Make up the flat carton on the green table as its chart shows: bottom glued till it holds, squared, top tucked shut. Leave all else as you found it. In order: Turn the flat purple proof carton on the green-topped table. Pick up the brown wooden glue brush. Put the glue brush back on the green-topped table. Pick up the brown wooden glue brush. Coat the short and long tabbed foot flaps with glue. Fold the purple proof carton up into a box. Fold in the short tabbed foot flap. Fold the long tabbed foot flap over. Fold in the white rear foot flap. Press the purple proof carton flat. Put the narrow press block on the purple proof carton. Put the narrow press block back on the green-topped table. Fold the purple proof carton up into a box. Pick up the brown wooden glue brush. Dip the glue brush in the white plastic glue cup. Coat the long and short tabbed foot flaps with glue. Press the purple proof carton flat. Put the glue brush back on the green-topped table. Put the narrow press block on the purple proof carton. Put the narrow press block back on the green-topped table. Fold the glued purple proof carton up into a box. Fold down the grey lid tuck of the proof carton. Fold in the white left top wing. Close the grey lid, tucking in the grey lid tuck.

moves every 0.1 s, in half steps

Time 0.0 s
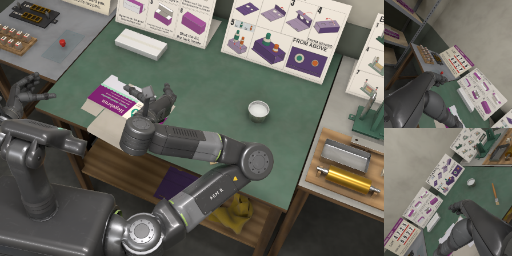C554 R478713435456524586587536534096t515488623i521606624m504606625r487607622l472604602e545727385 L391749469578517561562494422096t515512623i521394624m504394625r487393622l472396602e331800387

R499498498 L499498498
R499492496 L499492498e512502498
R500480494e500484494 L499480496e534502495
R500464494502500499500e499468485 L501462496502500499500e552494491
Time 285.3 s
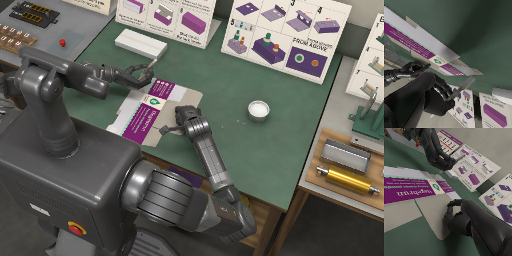C554 R501797465491598519486480597000t532578595i529610621m505540564r490538559l478537554e537765359 L468773511571500570446436555008t516466625i520442625m504443625r488448621l472446609e357736455

L479496508
hold
hold
L502498499
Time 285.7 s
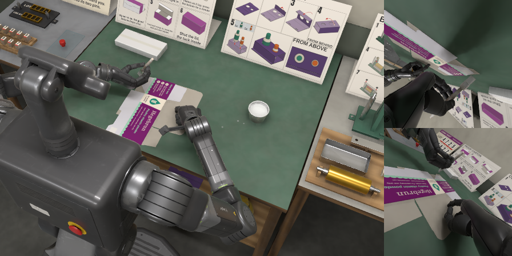C554 R501797465491598519486480597000t532578595i529610621m505540564r490538559l478537554e537765359 L466773512571500570446436555008t516466625i520442625m504443625r488448621l472446609e355737454

hold
L505500497
L519508498
L530514497
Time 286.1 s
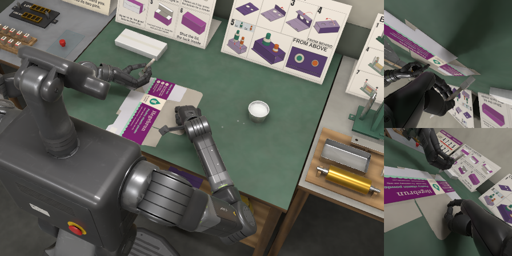C554 R501797465491598519486480597000t532578595i529610621m505540564r490538559l478537554e537765359 L468774512571500570446436555008t516466625i520442625m504443625r488448621l472446609e356737454

L523514498
Ri499494502 L510510498
L500510500t500487496i500507497m500504499
L500510500
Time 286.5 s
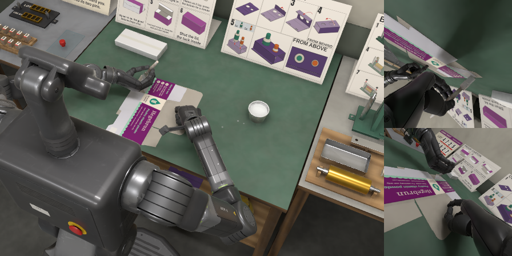C554 R501797465491598519486479597000t532578595i529610621m505540564r490538559l478537554e537765359 L470776512571500570446436554008t516466625i521442625m504443625r488448621l472446609e359739454

L504506498
L506502495
L506500495
hold
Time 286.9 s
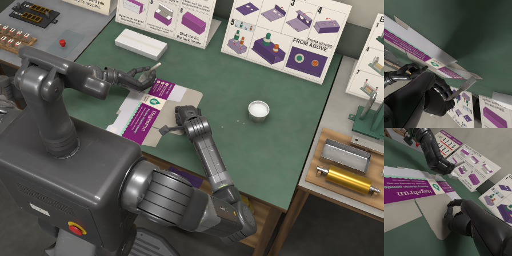C554 R501797465491598519486480597000t532578595i529610621m505540564r490538559l478537554e537765359 L471777511571500571446436554008t515466625i521442625m504443625r488447621l472446609e359740454

L507498497
L507498497
L507498497e503494507
L505498497
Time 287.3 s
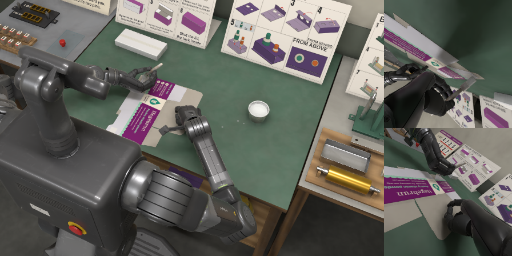C554 R501797465491598519486479597000t532578595i529610621m505540564r490538559l478537554e537765359 L472777511571500570446436555008t515466625i521442625m504443626r488447621l472446609e360740455

Ri500495502
hold
hold
L503500496
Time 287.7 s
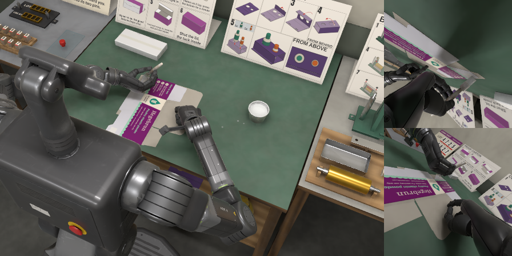C554 R501797465491598519486479597000t532578595i529610622m505540564r490538559l478537554e537765359 L472777511571500570446436554008t515466625i521442625m504443626r488447621l472446609e360739455

L505500496
L506500495
L507498497
L507498497
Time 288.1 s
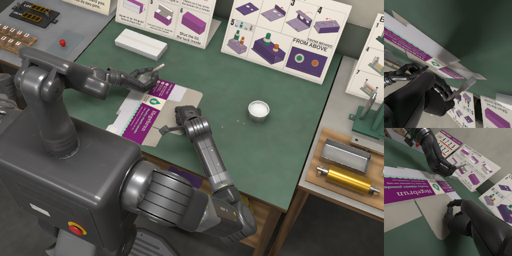C554 R501797465491598519486479597000t532578595i529610622m505540564r490538559l478537554e537765359 L473777510571500570446436555008t515466625i521442625m504443626r488447621l472446609e361739456

L505498497
L505498497m500505497
L505498497
Ri499495501 L507498497
